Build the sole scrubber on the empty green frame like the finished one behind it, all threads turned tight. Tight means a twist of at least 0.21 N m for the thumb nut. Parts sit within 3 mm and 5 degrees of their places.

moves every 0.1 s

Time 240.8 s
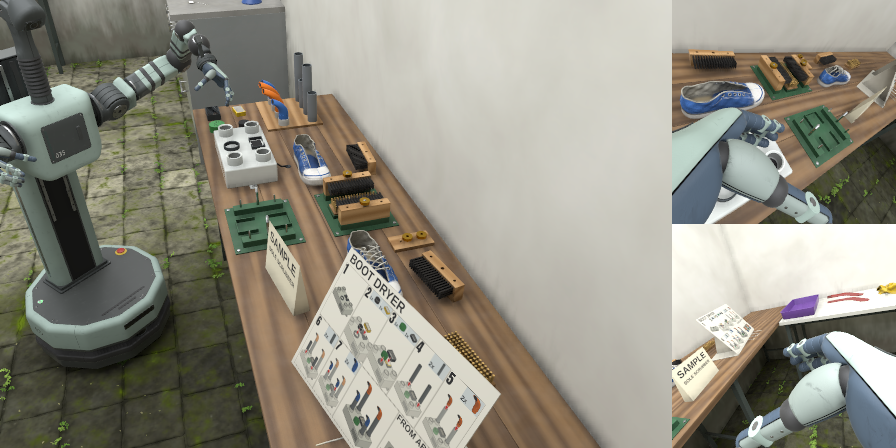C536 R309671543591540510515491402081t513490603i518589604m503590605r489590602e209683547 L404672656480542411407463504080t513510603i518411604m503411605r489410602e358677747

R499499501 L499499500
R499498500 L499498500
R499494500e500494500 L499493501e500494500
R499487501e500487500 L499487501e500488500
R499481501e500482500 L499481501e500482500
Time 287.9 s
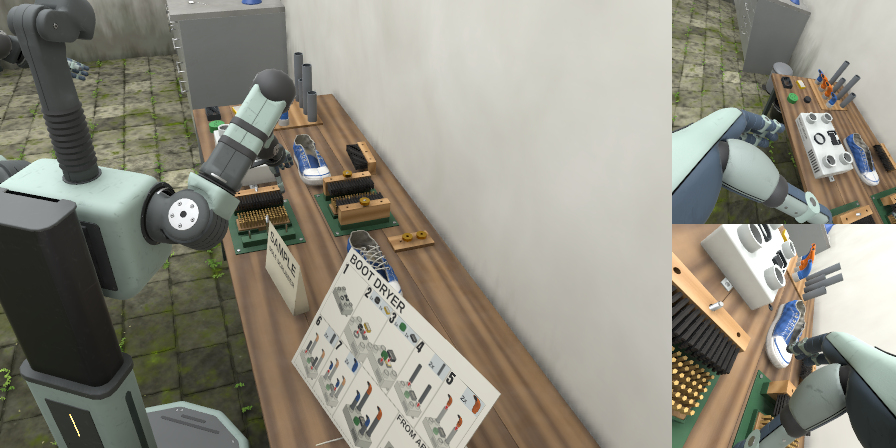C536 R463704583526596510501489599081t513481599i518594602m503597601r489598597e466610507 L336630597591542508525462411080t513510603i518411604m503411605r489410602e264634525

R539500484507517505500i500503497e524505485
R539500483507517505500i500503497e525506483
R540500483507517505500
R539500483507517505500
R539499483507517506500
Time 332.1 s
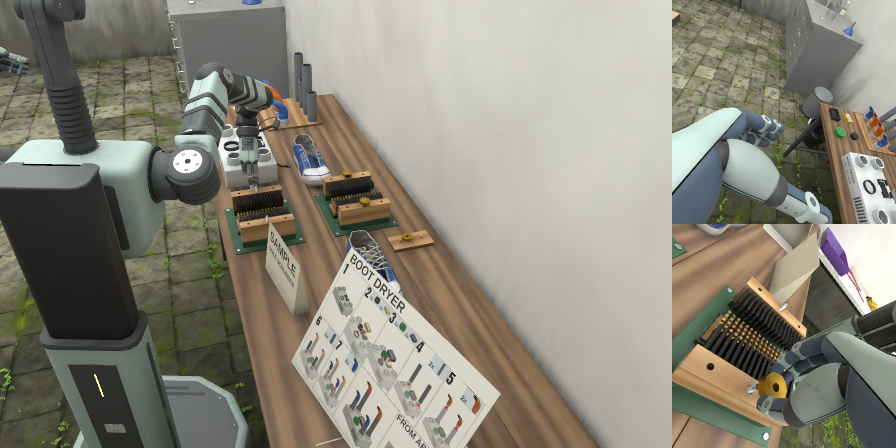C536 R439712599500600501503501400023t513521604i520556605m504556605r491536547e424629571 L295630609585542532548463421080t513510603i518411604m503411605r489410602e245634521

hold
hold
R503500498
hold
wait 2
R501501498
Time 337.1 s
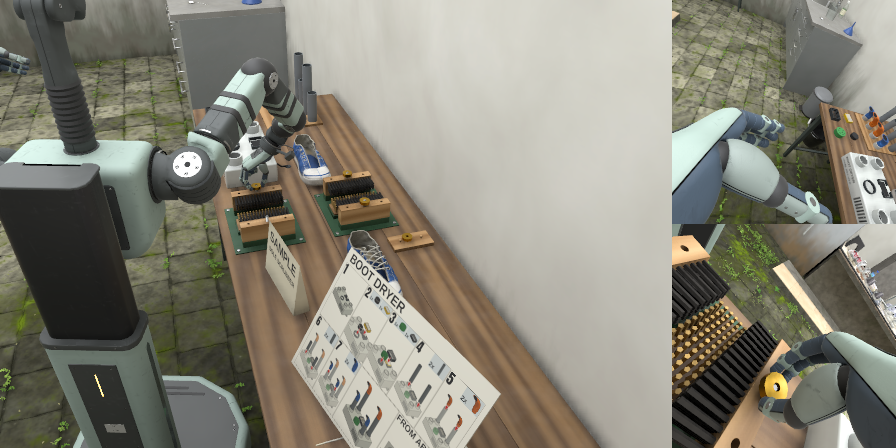C536 R439719598500600500401500485022t511521604i520555605m506556605r491536547e453622560 L295630609585542532548462421080t513510603i518411604m503411605r489410602e244634521

R501501498500554500500
R501501498500553500500
R501501498500553500500
R501501498500553500500t505516495e502484485
R501501498500554499500
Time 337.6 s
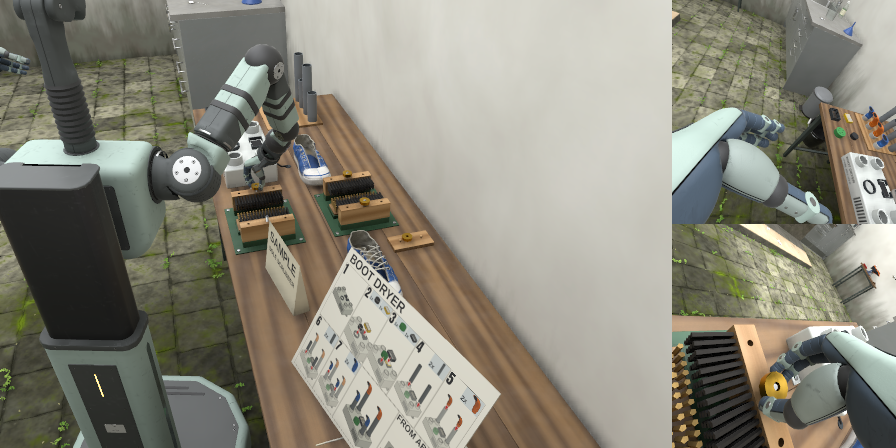C536 R439719598500600500433500574022t511522604i520556605m506556605r491536547e457611549 L295630609585542532548462421080t513510603i518411604m503411605r489410602e245634521

R501501498500552499500
R501501498500551500500
R501501498500547500500e467492511
R501501498500542499500
R501501498500539499500
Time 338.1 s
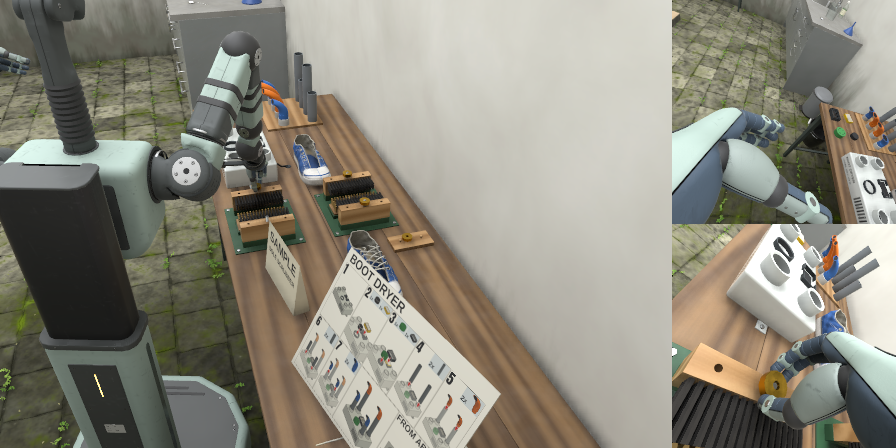C536 R439719598500600499515501599022t513522604i520557605m506557605r491536547e442604552 L295630609585542532548462421080t513510603i518411604m503411605r489410602e244634521

R501501498501541500500
R501501498501541500500
R501501499500544500500
R502501499500549500500
R502501499500552499500
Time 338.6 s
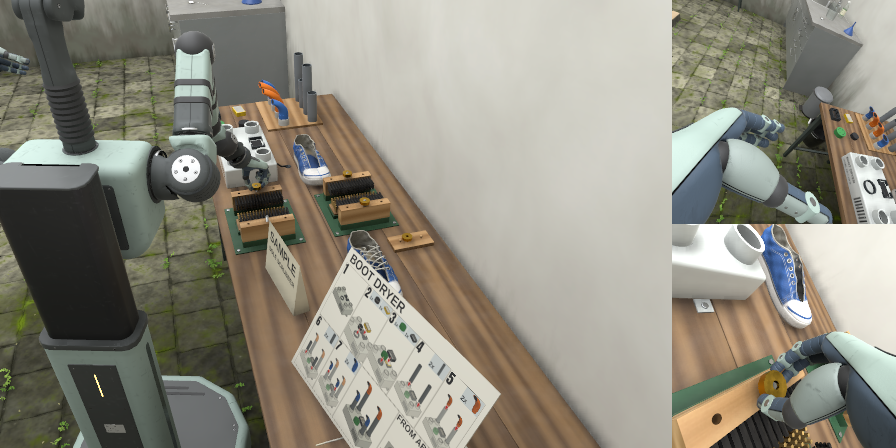C536 R439719598499600500582501558022t514522604i520557605m506556605r491536547e417607559 L294630609585541532548462421080t513510603i518411604m503411605r489410602e245634521

R502501499500553499500
R502501499500553499500
R502501498500553500500
R502500498501554500500
R502501498500554499500
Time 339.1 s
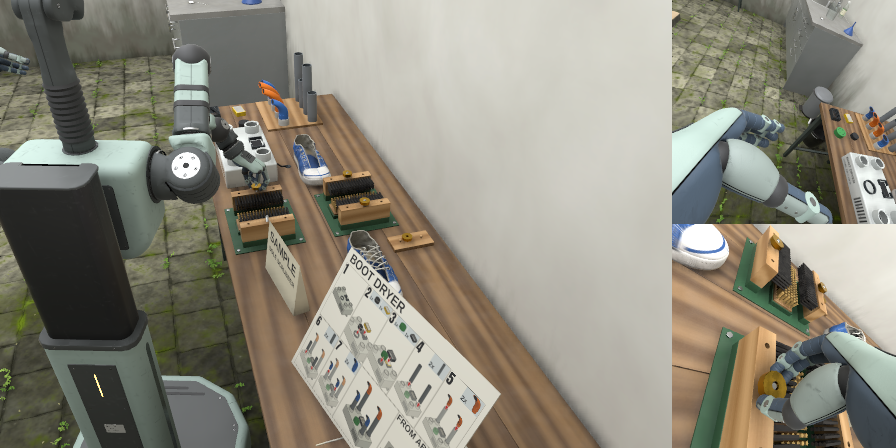C536 R439719598500600500594500465022t514521604i520556605m506555605r491536547e415617566 L294630609585542532548462421080t513510603i518411604m503411605r489410602e245634521

R502501498500553499500
R502500498500553500500
R502501498501553500500
R502501498501554500500
R501501498500553500500
